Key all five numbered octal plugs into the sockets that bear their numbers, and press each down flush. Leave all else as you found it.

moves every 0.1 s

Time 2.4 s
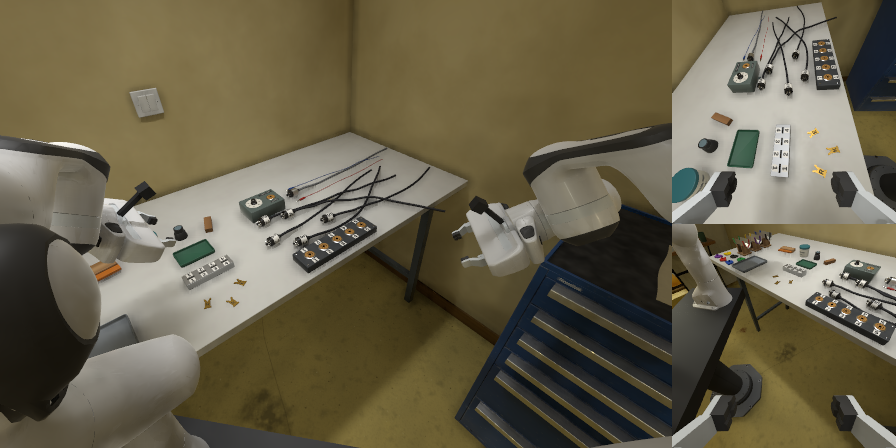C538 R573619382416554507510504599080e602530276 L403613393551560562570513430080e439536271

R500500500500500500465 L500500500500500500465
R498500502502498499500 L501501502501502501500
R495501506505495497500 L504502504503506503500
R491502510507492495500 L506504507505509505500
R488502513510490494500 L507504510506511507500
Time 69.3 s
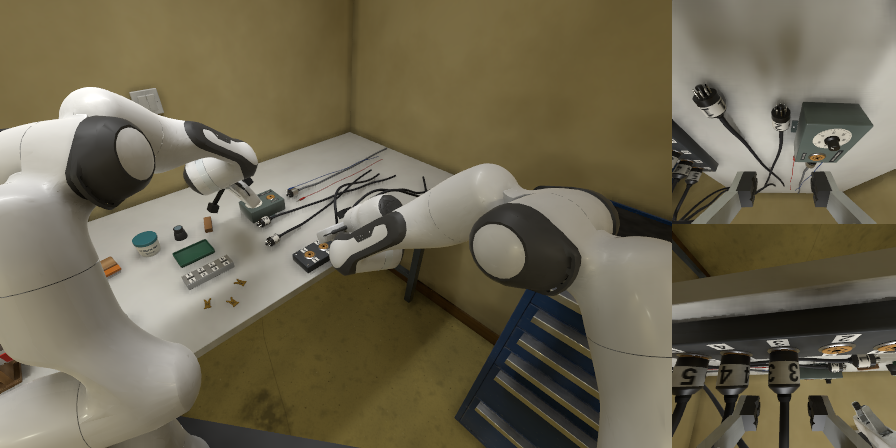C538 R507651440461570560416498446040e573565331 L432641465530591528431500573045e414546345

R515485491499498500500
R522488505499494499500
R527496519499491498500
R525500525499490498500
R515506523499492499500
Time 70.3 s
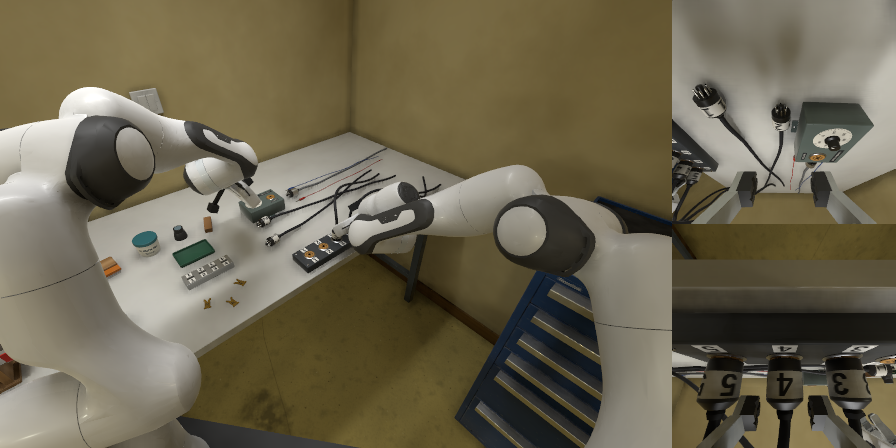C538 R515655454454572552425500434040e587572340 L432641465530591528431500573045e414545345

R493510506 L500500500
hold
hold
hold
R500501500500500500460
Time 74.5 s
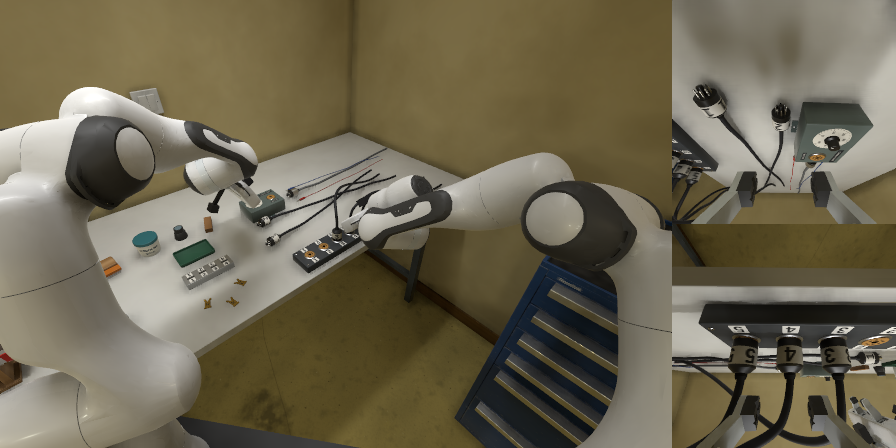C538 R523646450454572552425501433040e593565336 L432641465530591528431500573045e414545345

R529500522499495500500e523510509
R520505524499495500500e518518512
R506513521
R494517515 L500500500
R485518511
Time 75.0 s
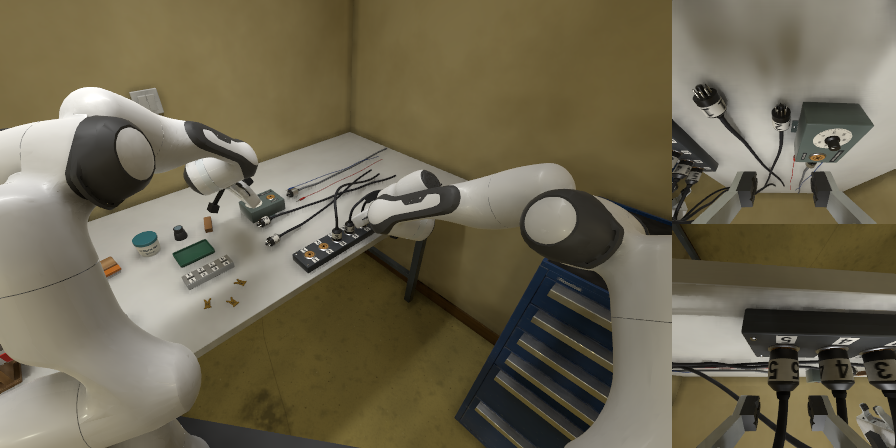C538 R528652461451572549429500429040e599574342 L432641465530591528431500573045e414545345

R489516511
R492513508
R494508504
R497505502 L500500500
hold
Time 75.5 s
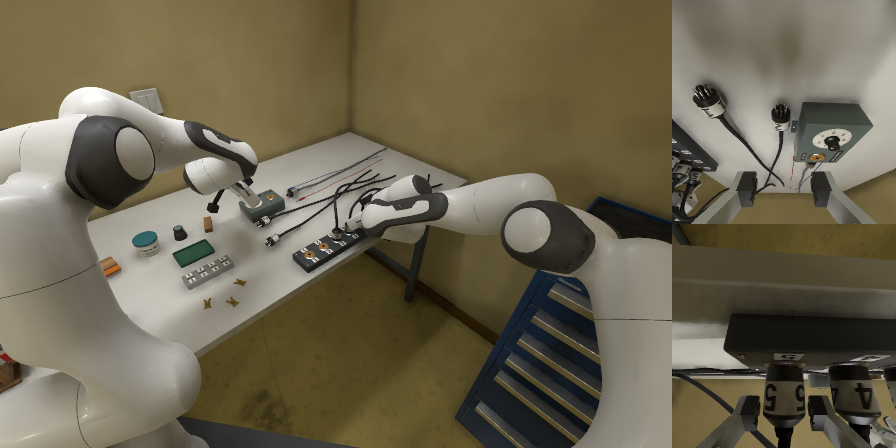C538 R525656464451572549429500430040e595581345 L432641465530591528431500573045e414545345

hold
R499502499500500500460
hold
hold
hold
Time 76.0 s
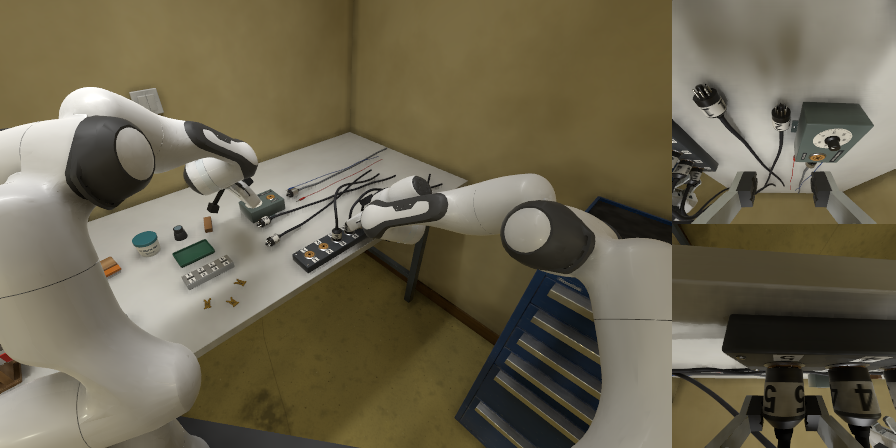C538 R525656464451572550429500430031e595581345 L432641465530591528431500573045e414545345

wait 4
R500503500
R500506500
R500508500498499499500
R500510499497499499500
R501511498501500500500
R501511497504500501500
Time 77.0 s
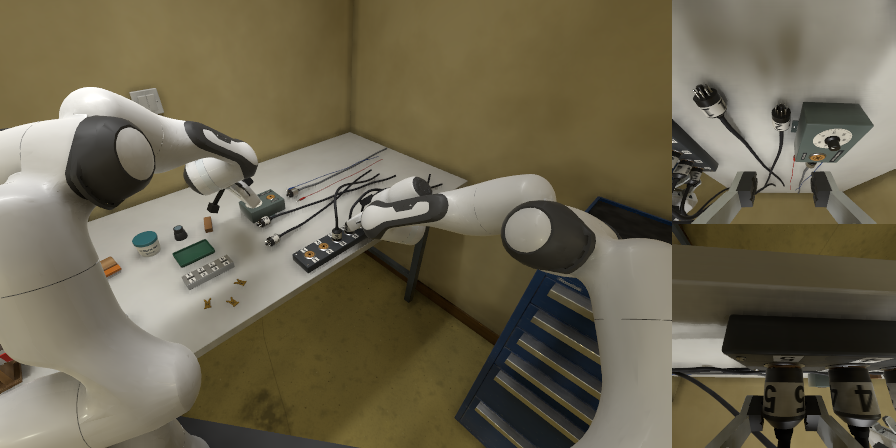C538 R525656464450570551429501430031e595581345 L432641465530591528431500573045e414545345

R501512499499500500500
R501513500493499498500
R501513499497500499500
R501513498502500500500
R501513498500500499500
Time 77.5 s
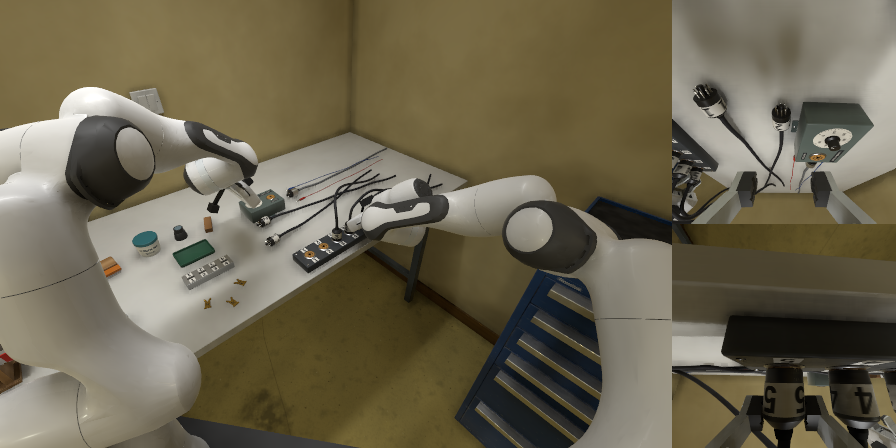C538 R525657464450570551429501429031e596581346 L432641465530591528431500573045e414545345

R501512499496500498500
R500507500
R500501500
R500498500499500500500
R500497500
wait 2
R500497500499500500511
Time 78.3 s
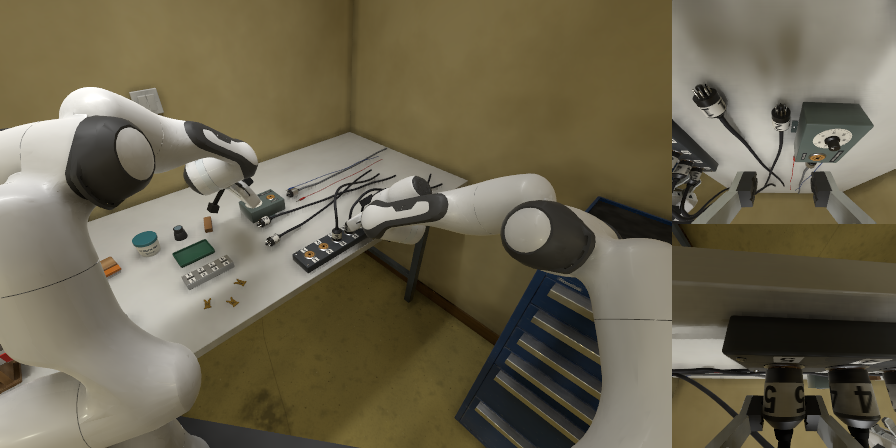C538 R525657464451572550429501429031e595581345 L432641465530591528431500573045e414545345

hold
hold
hold
hold
hold
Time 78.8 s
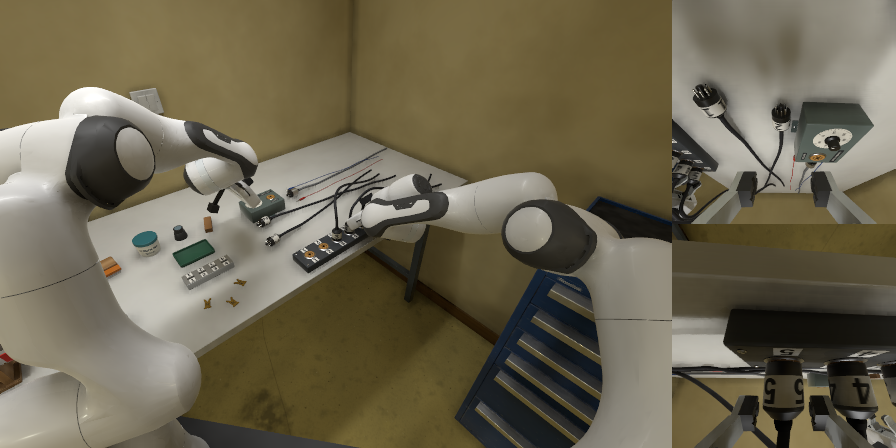C538 R525656464451572549429500429042e595580345 L432641465530591528431500573045e414545345

R503497497 L500501500500498500523
R508488491 L501502501500494500500
R513477484500501500500 L503503502500489500500
R515470476 L503503502500485500500
R508470469499503499503 L504504502500484500500
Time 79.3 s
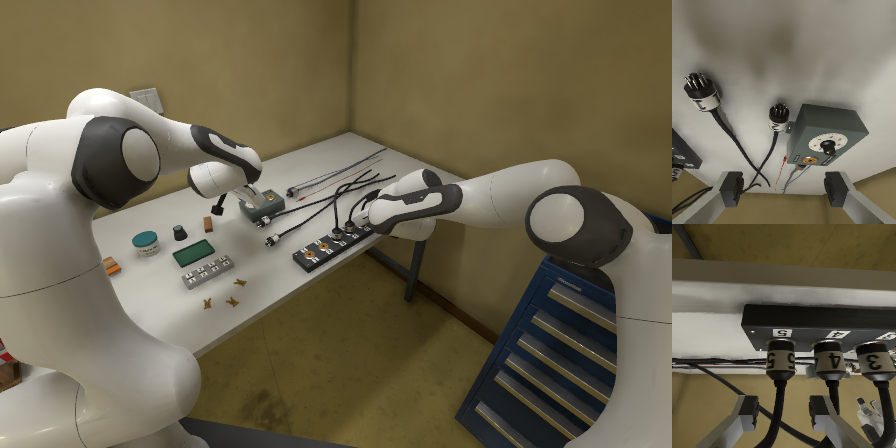C538 R529649458451572550429500430042e600569340 L433642466526591532423500563068e416545345

R499472463497506498500 L504505502500483500500
R489475459497507498500 L503506503500483500500
R488476458497508498500 L504505503500483501500
R488477458497509498500 L505504503500484501500
R487475459497508498500 L504505502500484501500
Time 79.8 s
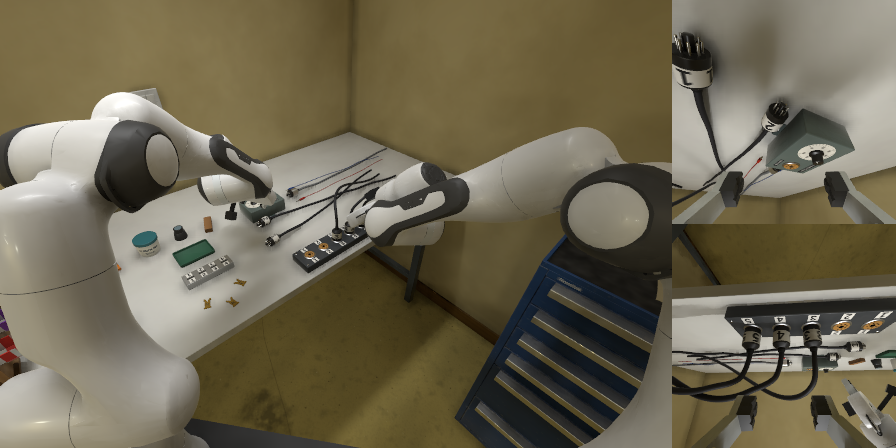C538 R526633434461575553419499441045e591548320 L436645468513591538405501532068e422546347

R488477461497508498500 L503505502500483500500
R491480466497507497500 L505505502501483500500
R492483472498505498500 L504505502500483501500
R494487479499504499500 L504506503500483501500
R496494487499503499500 L504505503500483500500
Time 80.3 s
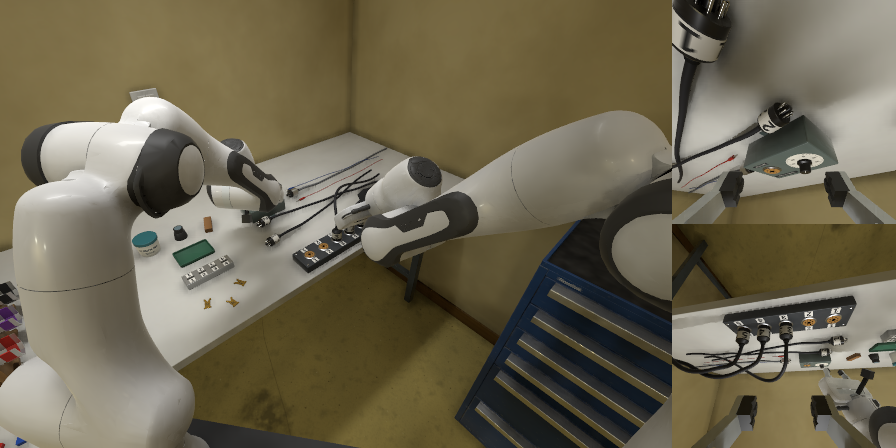C538 R521623417469577555413500451045e585538302 L437647469499591541400500498068e430548348

R497497495499501499500 L503504502500483500500
L503504503500484501500
L505505502500484501500
L504505502500483500500
L504505502500483500500
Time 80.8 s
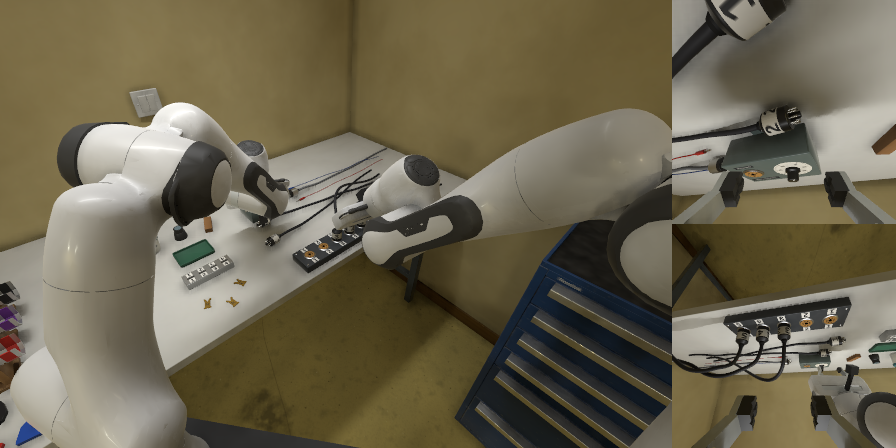C538 R520622416470578555412500452045e585537301 L439650470486591538406501465068e439551349

L504505503500483501500
L504505502500483501500
L504504502500485500500
L503504501500487500500
L502503501500489500500
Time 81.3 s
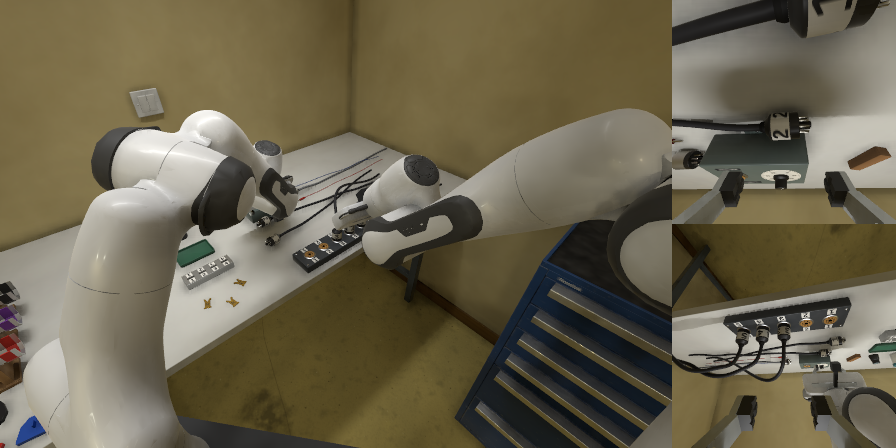C538 R520622416470578555412500452045e585537301 L441652471475591532422501438068e447555351

L502503501500492501500
L501501501500495501500
L502501500500498500500
hold
L499500500
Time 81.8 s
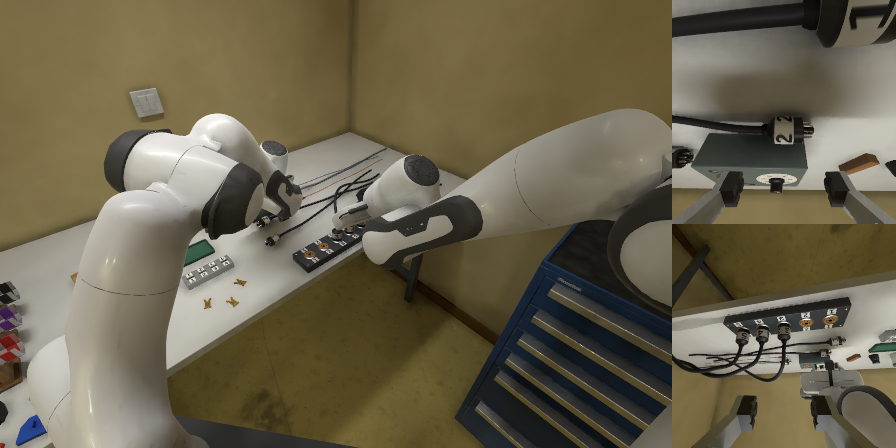C538 R520622416470578555412500452045e585537301 L442653471472591530428500431068e449556351

hold
hold
hold
R500502500
hold
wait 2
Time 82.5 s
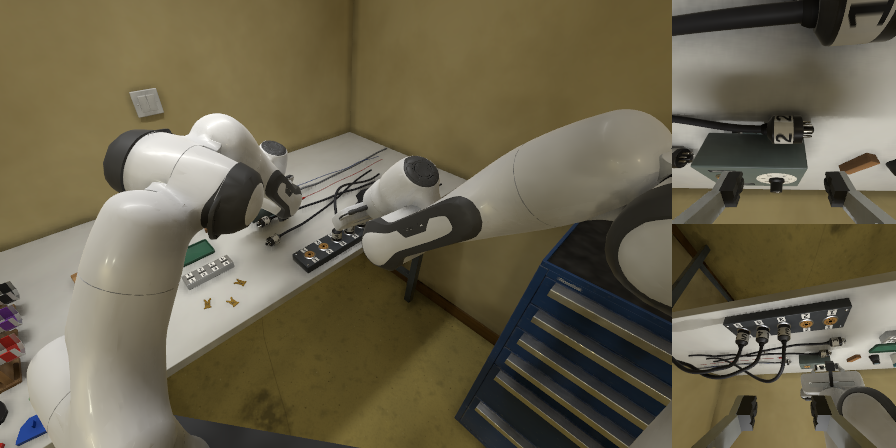C538 R520622416470578555412500452045e585538301 L442653471472591530427500431068e449556351

R499500500 L499508499
L498516498500501500500
L497521498
L498519499500501500500
L499516499
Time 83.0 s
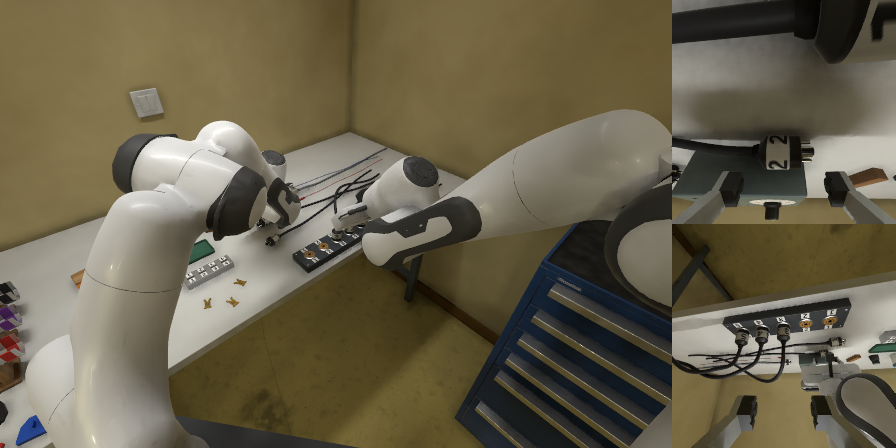C538 R520622416470578555412500452045e585538301 L441661471473591530427500432068e450559354

L500512499
hold
L500502500
hold
L500500500500500500460
L500500500500500500460
L500500500500500500460
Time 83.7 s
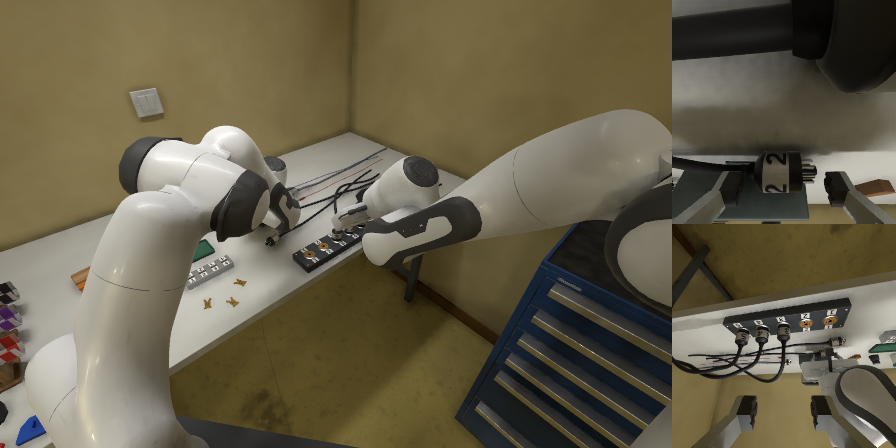C538 R520622416470578555412500452045e585538301 L441664471473591530426500432068e450560355

hold
hold
L500500500500500500460
L501500499500500500490
L504500492500500500490
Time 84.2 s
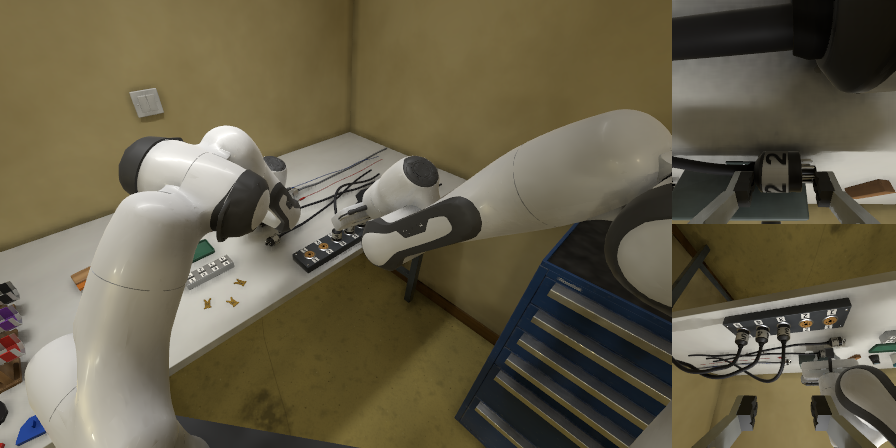C538 R520622416470578555412500452045e585538301 L441664470473591530426500432049e450560355

L507499485500499500490
L507499483
L505501486499499500517
L503501493
L501500498
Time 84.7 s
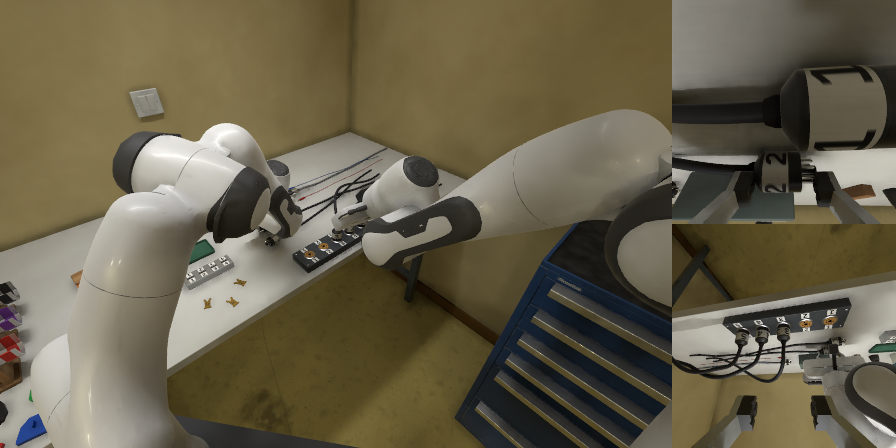C538 R520622416470578555412500452045e585538301 L444664463472591529427500431049e452557351

hold
hold
hold
L500498500
L500487500
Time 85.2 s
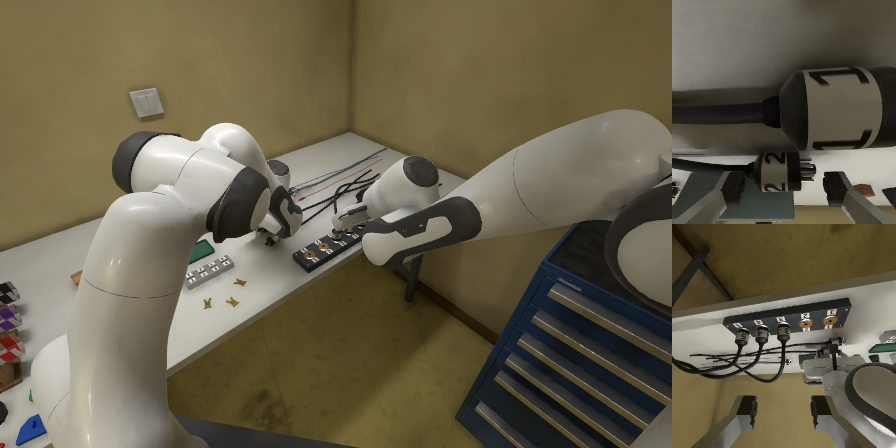C538 R520622416470578555412500452045e585538301 L444664463472592529427500431066e452557351

L500476500501501500479
L500475500501507500500
L500484500501514501500
L498492501501517500500
L499497500501518500500
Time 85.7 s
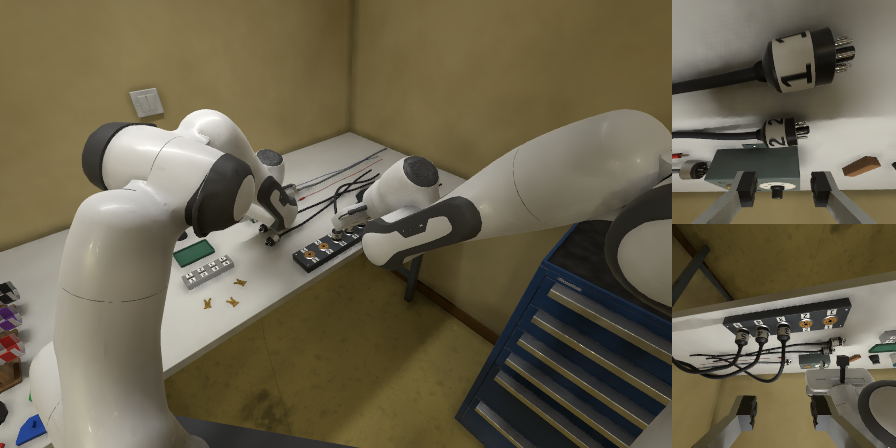C538 R520622416470578555412500452045e585538301 L444654463478591535416501446045e446551346

R500500500 L499499501501518500500
L500500500501518500500
L498499501502517499500
L498499500502517499500
L499499500501518499500
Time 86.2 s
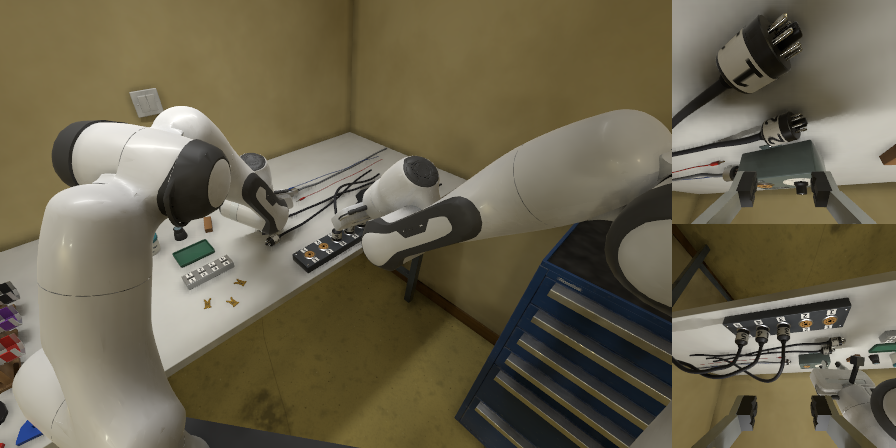C538 R520622416470578555412500452045e585538301 L443654463492590543402502478045e438548347

L500499500501518499500
L499499500501517500500
L499500500501518500500
L499500500501518499500
L498500500501517499500
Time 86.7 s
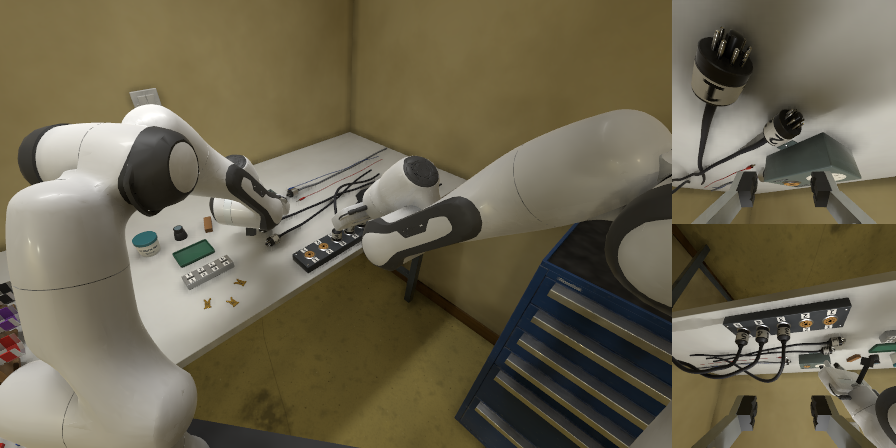C538 R520622416470578555412500452045e585538301 L443653463506589545401501510045e426548348

L499499500501517499500
L499499500501518499500
L498499500501518499500
L499499499502518499500
L499499499502518499500
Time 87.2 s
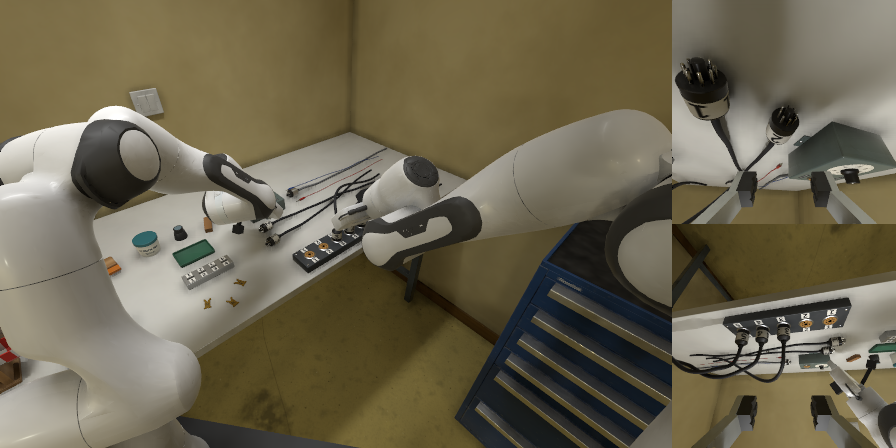C538 R520622416470578555412500452045e585538301 L443652463523588542412501547045e412549349

L499500499501517499500
L499500500500516499500
L500500500500514499500e478508501
L499500500501510499500
L499500499501507499500
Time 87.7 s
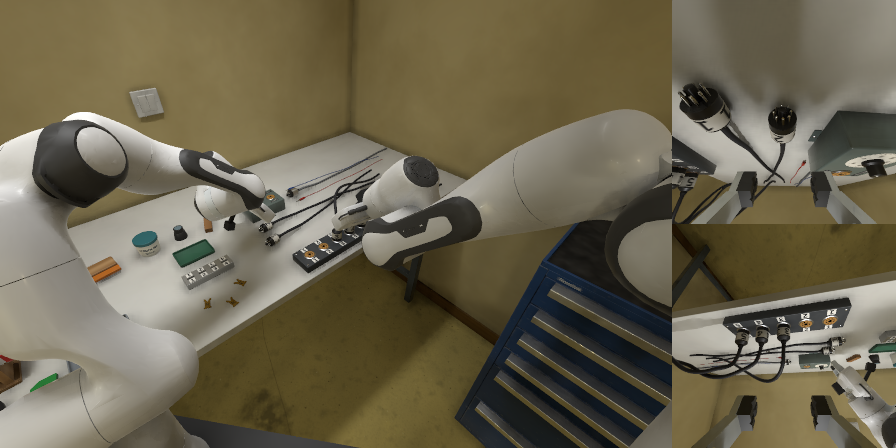C538 R520622416470578555412500452045e585538301 L442652463535587536429500570045e401552349

L500500499500504500500
L500501500
hold
hold
L500511500500499500500
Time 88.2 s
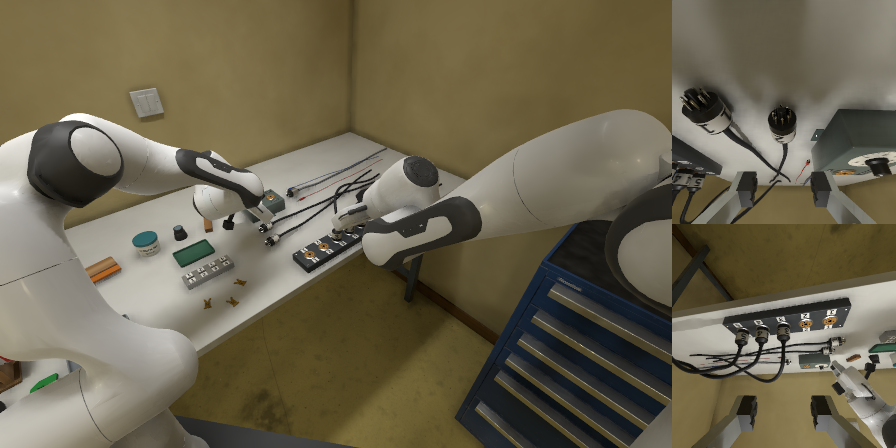C538 R520622416470578555412500452045e585538301 L442652463536587535431500572045e399552349

L501521500500498500500
L502528500500497499500
L501527500501497499500
R500500500 L501523500501498500500
L500516500500498500500
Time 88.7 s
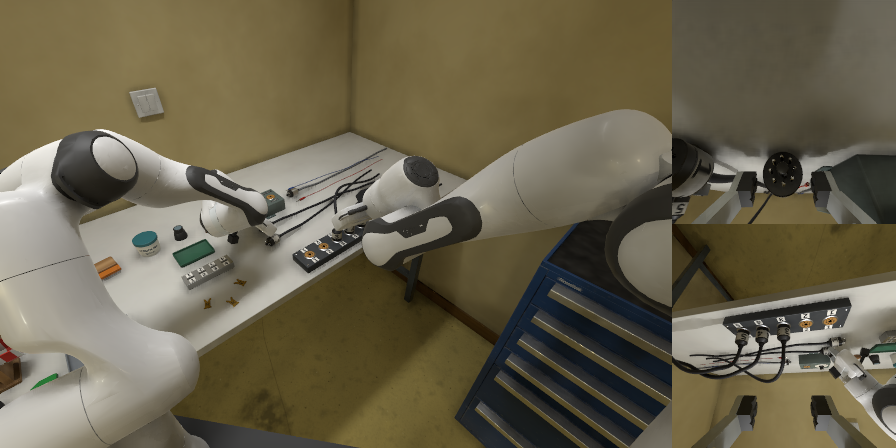C538 R520622416470578555412500452045e585538301 L443666463535586536428500569045e399559356

L501508499
hold
L500500500
hold
L500501500499500501500
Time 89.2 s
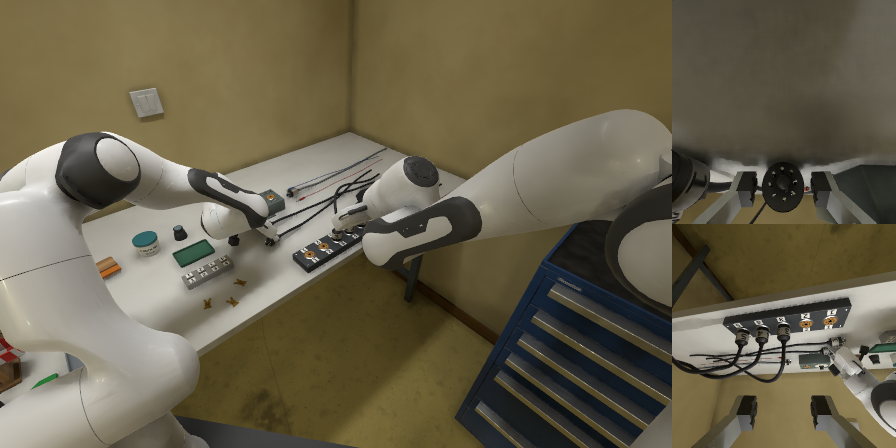C538 R520622416470578555412500452045e585538301 L442667463535586536427500569045e399560357

L501501500495500505500
L500501500491500509500
L500500500489500511500
L499500499488500511500
L500500499488500511500
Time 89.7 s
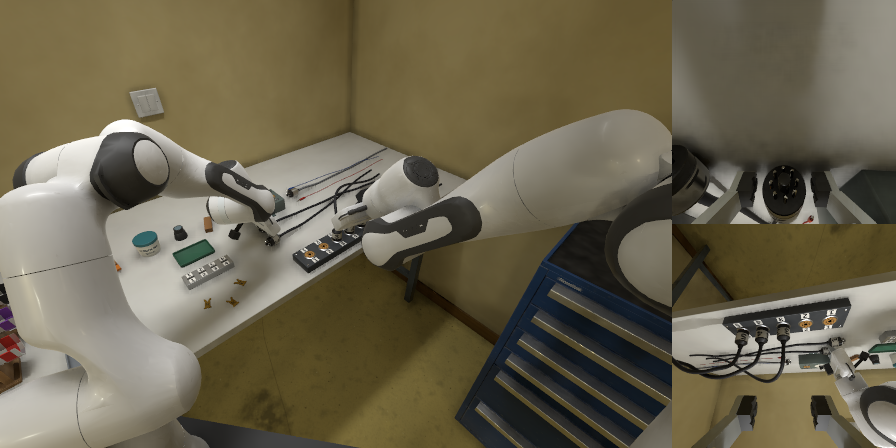C538 R520622416470578555412500452045e585538301 L443668463519596519428501569045e410557358

L499500500489500511500
L499500500489500511500
L499501499489500511500
L500500500493500507500
hold
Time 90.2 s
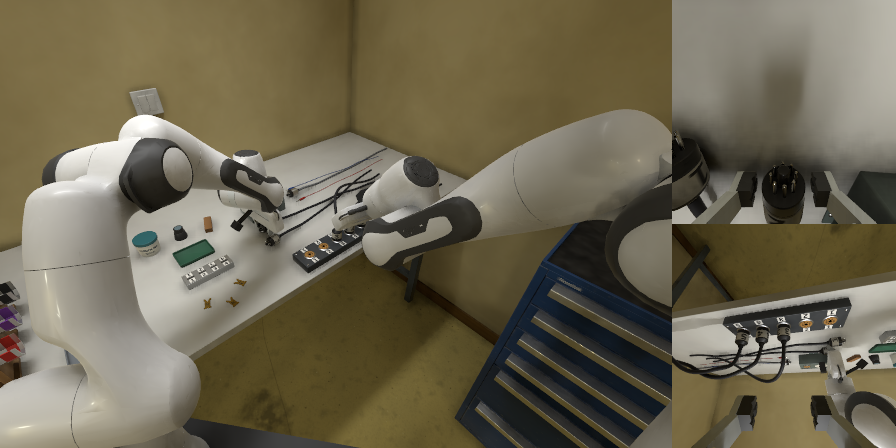C538 R520622416470578555412500452045e585538301 L442668463503600503427500569045e418559360

hold
L502500500500500500460
L501500500500500500460
L500500500500500500460
hold
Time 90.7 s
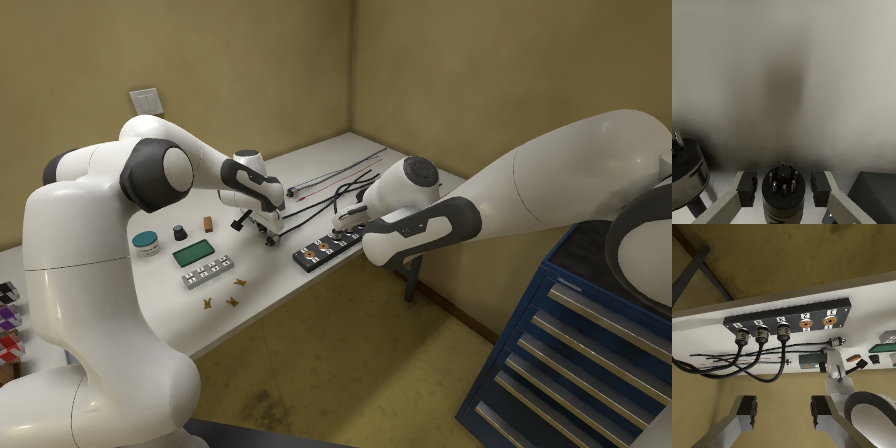C538 R520622416470578555412500452045e585538301 L442668463503600503427500569040e418559360

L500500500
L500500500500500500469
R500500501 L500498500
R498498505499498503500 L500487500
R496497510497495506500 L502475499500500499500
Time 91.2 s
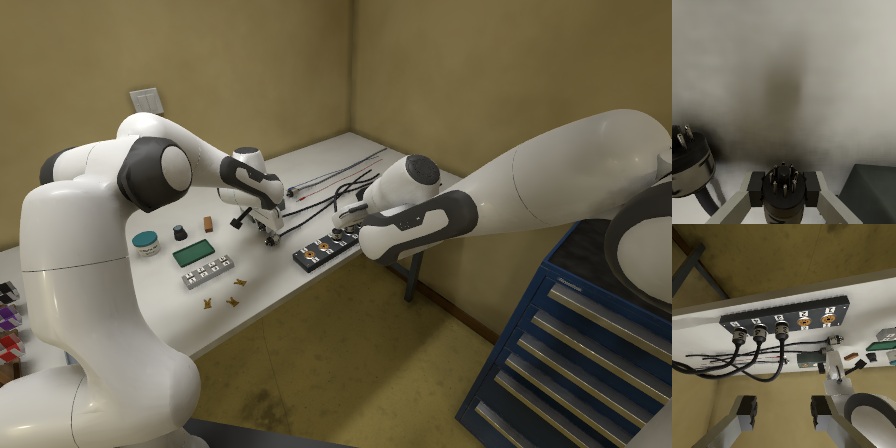C538 R519622418466578553414497450045e585538302 L442664463503600503427500569031e418558359

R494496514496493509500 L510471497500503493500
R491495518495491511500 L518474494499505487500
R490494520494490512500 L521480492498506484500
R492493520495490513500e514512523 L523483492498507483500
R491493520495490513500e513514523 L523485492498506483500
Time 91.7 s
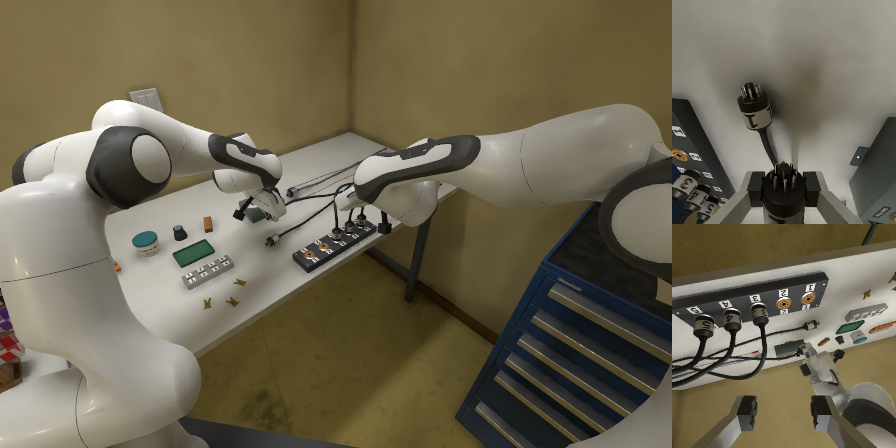C538 R514619428441572537427473437045e592543313 L453652459528596499437519576031e414553354

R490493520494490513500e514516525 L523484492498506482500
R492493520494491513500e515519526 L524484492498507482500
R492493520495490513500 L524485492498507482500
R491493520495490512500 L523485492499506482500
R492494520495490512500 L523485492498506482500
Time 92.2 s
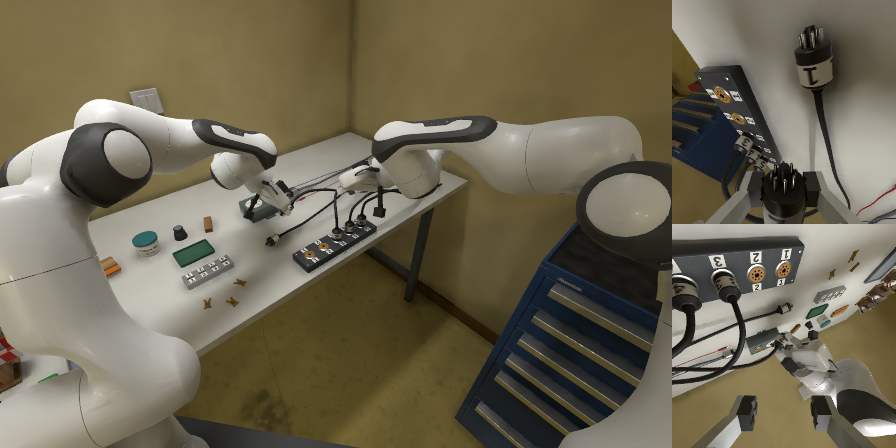C538 R510615438422560519447453429045e599554328 L465644454554584492455537581031e409553353

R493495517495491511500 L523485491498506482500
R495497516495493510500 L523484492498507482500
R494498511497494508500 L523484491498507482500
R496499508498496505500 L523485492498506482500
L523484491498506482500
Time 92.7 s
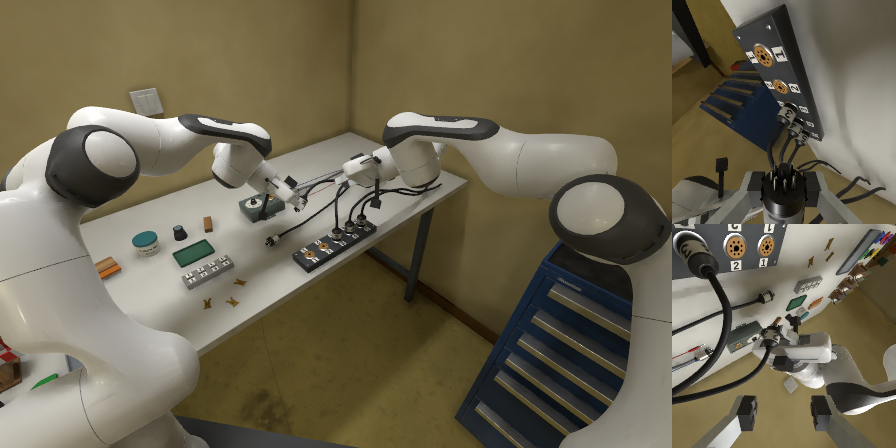C538 R507612446412547504466441427045e601566338 L479635449578560479482552583031e403557355

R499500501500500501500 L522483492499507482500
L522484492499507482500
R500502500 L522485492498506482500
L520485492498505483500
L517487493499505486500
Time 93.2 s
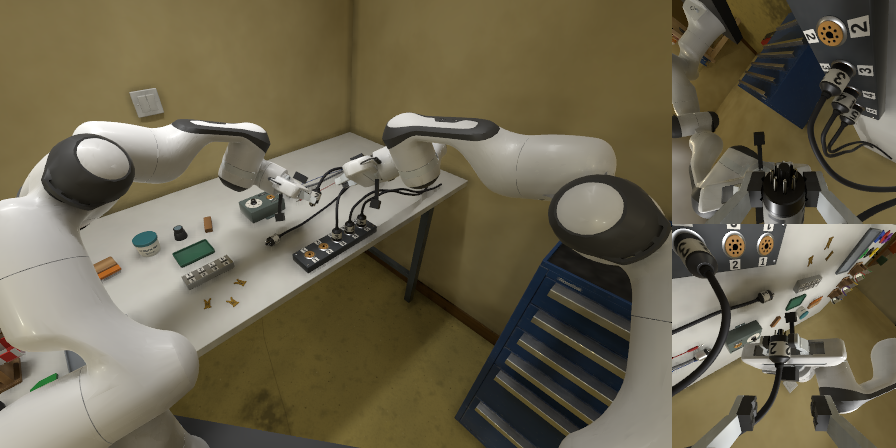C538 R506613446411546504466441427045e601567338 L491626444589532468509556582031e398564359

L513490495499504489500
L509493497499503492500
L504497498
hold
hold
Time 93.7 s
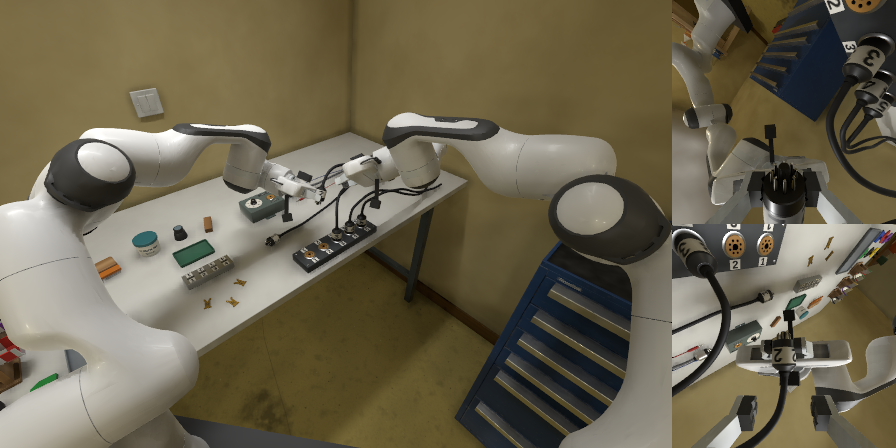C538 R506613446411546504466441427045e601567338 L494624443590524464518556581031e397567362

hold
L500500500
R499500500
R491503501499497498500
R482507502499493495500
R473512502499491493500
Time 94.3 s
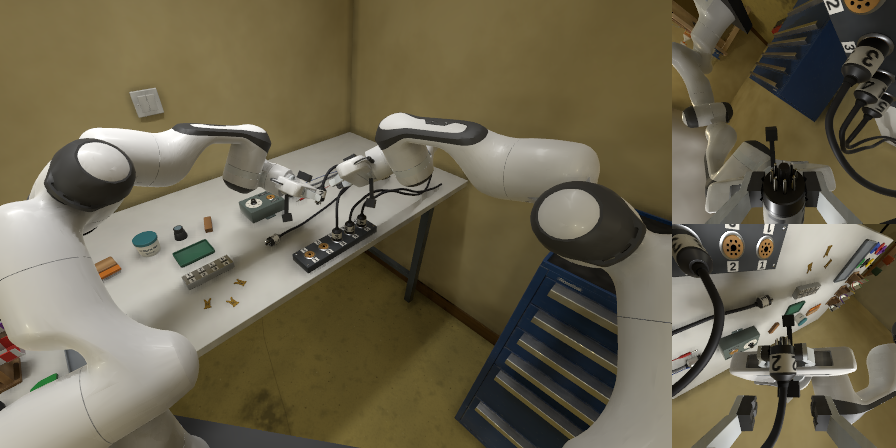C538 R501615446414551497468441426045e597570340 L494624443590524464517556581031e397567362

R471513502499492493500 L500500500
R474514500
R481512499500499499500
R491506499
L500499500
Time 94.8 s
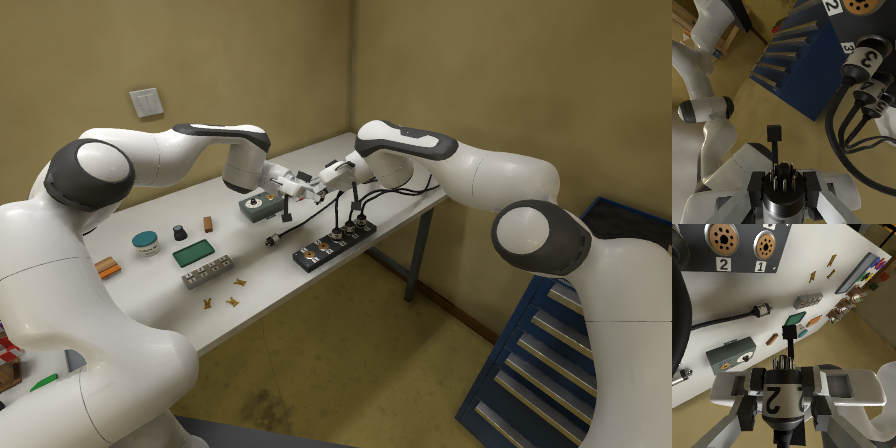C538 R491620446417555492469443424045e587580344 L494624443590524464517556581031e397567361

R498500499
R499500500500500500460
R499501500500500500460
R500501499500500500460
R499501499500500500463
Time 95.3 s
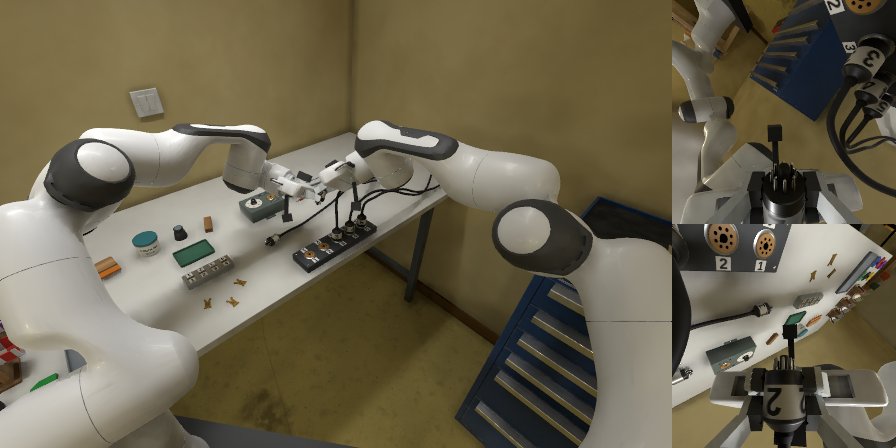C538 R491620446417555492469443424031e587580344 L494624443590523464518556581031e397567362

hold
hold
L500500501500500500514
hold
hold
R499500499500499500500
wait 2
